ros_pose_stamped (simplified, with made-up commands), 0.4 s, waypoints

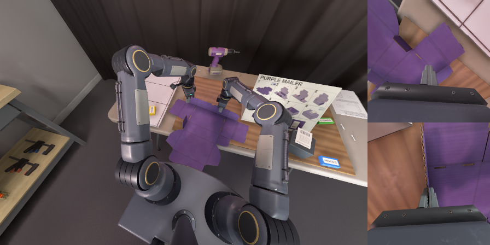R 626 5 58, -3 0 -100, -100 8 3, 2. L 555 219 133, -3 -4 -100, 78 63 -5, 0. Base. Camera 37 28 761, 48 20 -85, 39 -92 0
right_pose: {position: {x: 0.6261, y: 0.0048, z: 0.0580}, orientation: {x: 0.679, y: -0.734, z: -0.012, w: 0.012}}
right_gripper: {position: 0.0023}
left_pose: {position: {x: 0.5555, y: 0.2190, z: 0.1330}, orientation: {x: -0.431, y: -0.902, z: 0.025, w: 0.004}}
left_gripper: {position: 0.0000}
base: {forward: 0.0000, left: 0.0000, turn_left: 0.000}

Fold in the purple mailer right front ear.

right_pose: {position: {x: 0.6253, y: 0.0051, z: 0.0542}, orientation: {x: 0.677, y: -0.735, z: -0.012, w: 0.011}}
right_gripper: {position: 0.0000}
left_pose: {position: {x: 0.6258, y: 0.2274, z: 0.1316}, orientation: {x: -0.657, y: -0.754, z: 0.009, w: 0.001}}
left_gripper: {position: 0.0003}
base: {forward: -0.0001, left: 0.0004, turn_left: 0.000}
